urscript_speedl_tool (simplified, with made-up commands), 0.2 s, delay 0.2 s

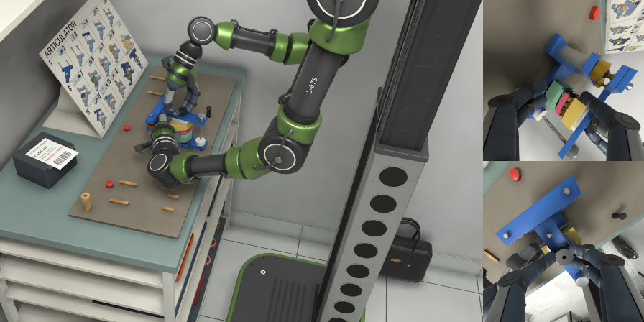R -96 952 1223, 2 100 1, 71 -2 70, 19, tips 0 -19 144, 12 17 146, -12 17 146. L -124 1018 1185, 5 57 82, -32 -77 56, 50, tips 0 34 145, 12 -33 146, -12 -33 146. Base. Camera 1947, 5 68 73, 100 -8 0

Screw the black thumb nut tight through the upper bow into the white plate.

right: speedl(in_tool([-0.003, 0.003, -0.001, -0.03, 0.01, -0.82]), a=5)
right: rq_move(209)
right: set_thumb([0.000, -0.022, 0.005])
right: set_index([0.000, 0.021, 0.005])
right: set_middle([0.000, 0.022, 0.005])
left: speedl(in_tool([0.000, 0.000, 0.000, 0.00, 0.00, 0.00]), a=5)
left: rq_move(156)
left: set_thumb([0.000, 0.000, 0.000])
left: set_index([0.000, 0.000, 0.000])
left: set_middle([0.000, 0.000, 0.000])
set_base([0.000, 0.000, 0.00])
